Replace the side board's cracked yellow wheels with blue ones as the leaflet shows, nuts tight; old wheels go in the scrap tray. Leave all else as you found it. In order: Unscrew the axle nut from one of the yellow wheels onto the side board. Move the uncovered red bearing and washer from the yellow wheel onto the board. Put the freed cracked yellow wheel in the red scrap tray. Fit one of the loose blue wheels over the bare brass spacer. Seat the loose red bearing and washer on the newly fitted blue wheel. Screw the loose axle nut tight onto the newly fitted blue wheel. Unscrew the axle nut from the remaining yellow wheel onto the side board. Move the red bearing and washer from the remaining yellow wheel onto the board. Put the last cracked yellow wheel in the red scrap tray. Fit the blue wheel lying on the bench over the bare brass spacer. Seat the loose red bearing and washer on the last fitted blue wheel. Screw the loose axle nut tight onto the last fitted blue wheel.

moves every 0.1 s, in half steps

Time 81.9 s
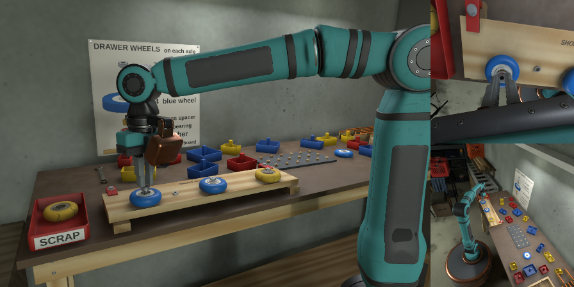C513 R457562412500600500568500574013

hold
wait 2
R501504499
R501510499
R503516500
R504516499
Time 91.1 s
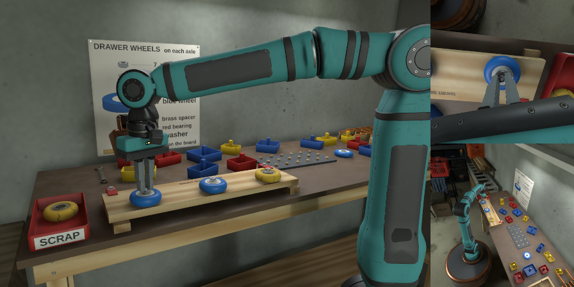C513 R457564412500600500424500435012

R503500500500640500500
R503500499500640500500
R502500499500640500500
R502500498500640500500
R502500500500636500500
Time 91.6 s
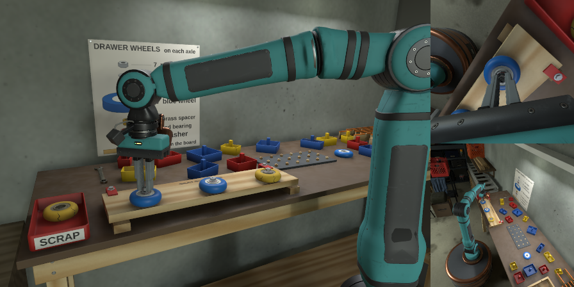C513 R457564412500600500405500532012

R502500499500612500500
R502500499500582500510
R502500499500546500507
R503498500500518500500
R503496500500490500500
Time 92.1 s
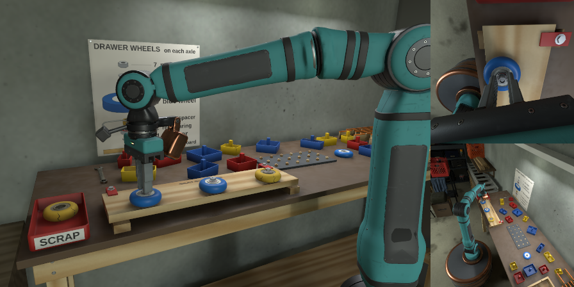C513 R457565412500600500437500577019

R503496500500464500500
R503496500500426500500
R503496500500394500500
R503496500500372500500
R502498499500364500500
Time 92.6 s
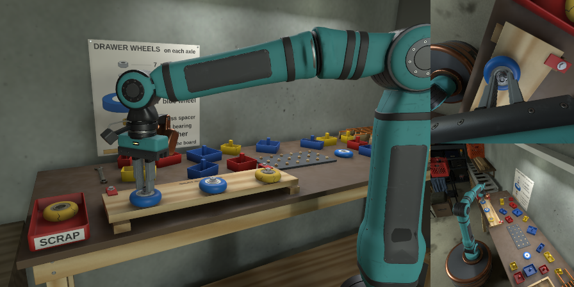C513 R457565412500600500406500533019

R502498499500360500500
R502498500500360500500
R504498500500360500500
R504498499500360500500
R503498499499360502500
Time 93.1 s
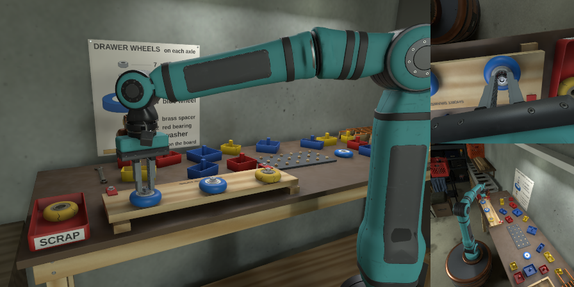C513 R457565412500600500423501436019

R503496500499360502500
R503496500500362500500
R503496501500362500500
R502498499500362500500
R502498500500360500500
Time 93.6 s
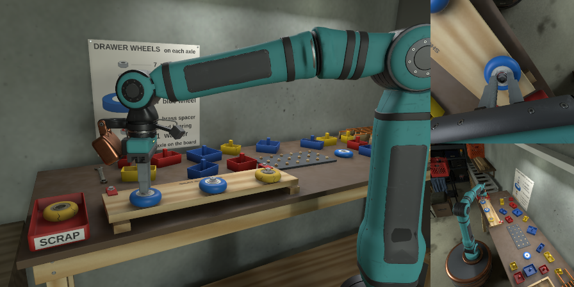C513 R457565412500600500515500401019

R502498498500360500500
R503496499500360500500
R503496499500360500500
R503496500500360500500
R503498501500360500500
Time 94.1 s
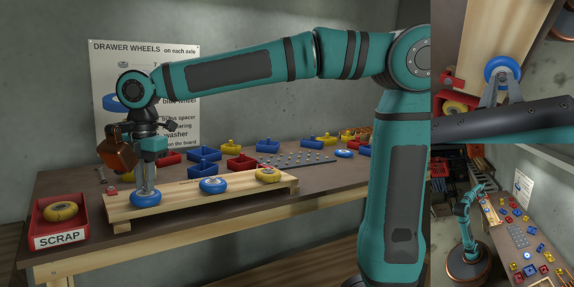C513 R457564412500600501593500462019

R503498501500362500500
R502498500500362500500
R502498500500360498500
R502498498500360498500
R503498499500366500500
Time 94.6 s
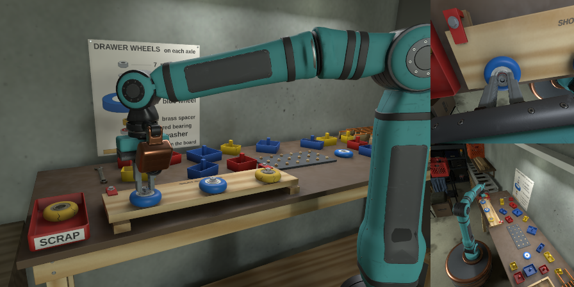C513 R457565412500600500580500560019

R503496500500390500500
R503496500500420500500
R503496501500456500500
hold
hold
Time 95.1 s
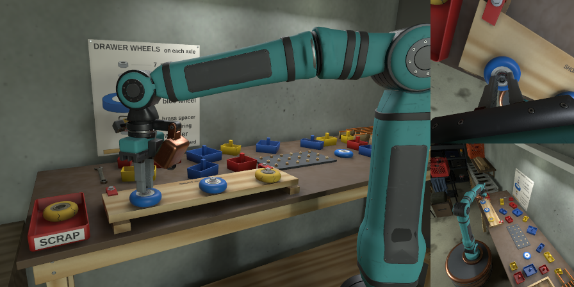C513 R457565412500600500536500593019

R504498499500500500481
hold
hold
R502498499
hold
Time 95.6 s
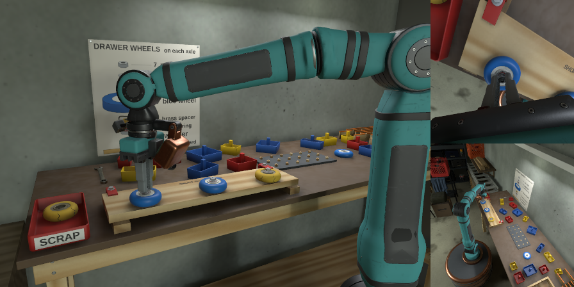C513 R457565412500600500536500593012

hold
hold
R502498499500516500500
R502498499500536500500
R502498499500574500500
R502498499500606500500
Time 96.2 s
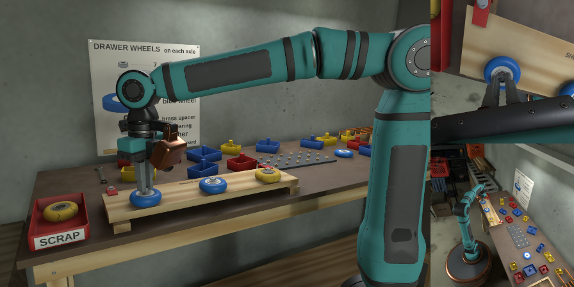C513 R457565412500600500560500580012

R502498499500628500500
R503498500500636500500
R503498500499638502500
R503498499499640502500
R502498500500640502500
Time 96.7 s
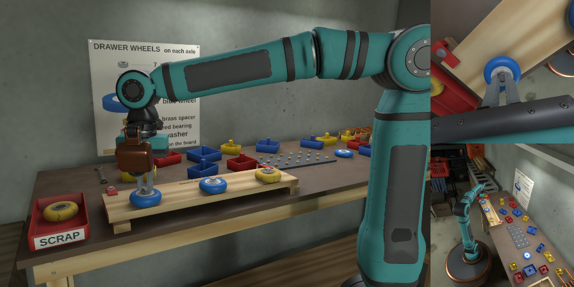C513 R457565412500600500600500493012

R502498500500640500500
R502498500500640500500
R502498499501640502500
R502498499501640502500
R503498500501640501500
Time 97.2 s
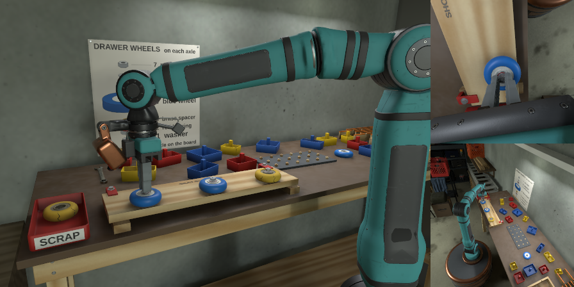C513 R457565412500600500545500411012

R503498499500640500500
R503498499500638500500
R502498500500638500500
R502498500500638500500
R502496500500640500500
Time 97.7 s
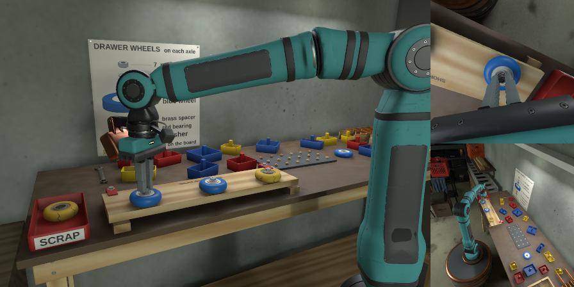C513 R457565412500600500447500415012

R502496499500640500500
R502496499500640500500
R503496500500640500500
R503496499500640500500
R502496499500640500500
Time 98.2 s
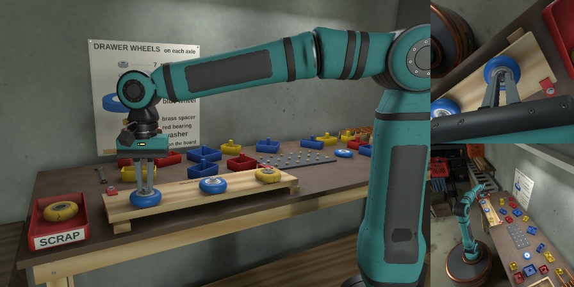C513 R457565412500600500400500502012

R502496500500640500500
R502496500500634500500
R502496499500610500500
R502498499500578500510
R502498499500544500507
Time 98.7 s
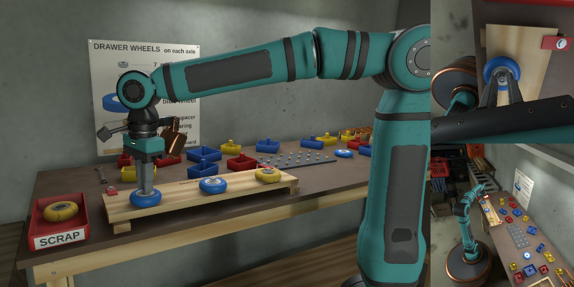C513 R457565412500600500433500575020

hold
hold
R503496500500498500500
R503496500500484500500
R503496500500464500500
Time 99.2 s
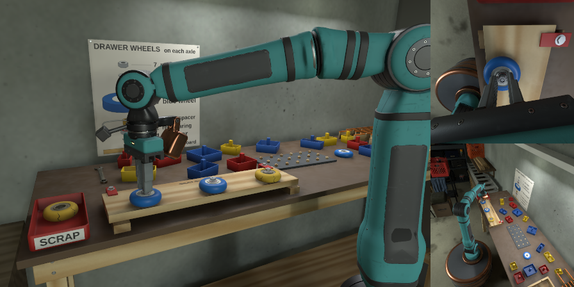C513 R457565412500600500434500575019

R503498500500426500500
R503498500500394500500
R503498500500372500500
R503498501500364500500
R504498499500360500500
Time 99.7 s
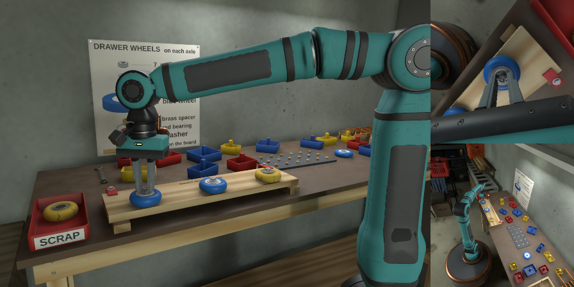C513 R457565412500600500400500503019

R504498499500360500500
R502498498500360500500
R502496501500360500500
R503496499499360502500
R503496500499360502500
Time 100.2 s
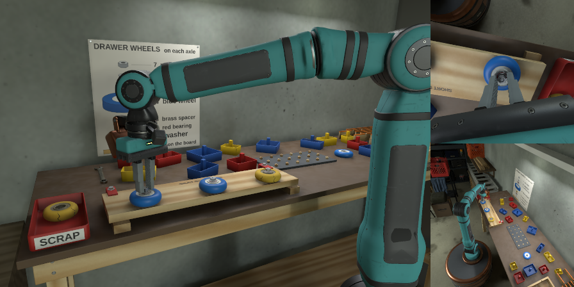C513 R457565412500600500446500416019

R503498500500362500500
R503498501500362500500
R502498499500360500500
R504496500500360500500
R502496498500360500500
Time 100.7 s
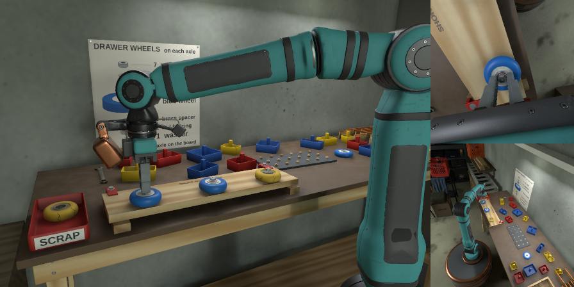C513 R457565412500600500544500410019

R503498499500360500500
R503498499500360500500
R503498500500360500500
R503496501500362500500
R503496501500362500500
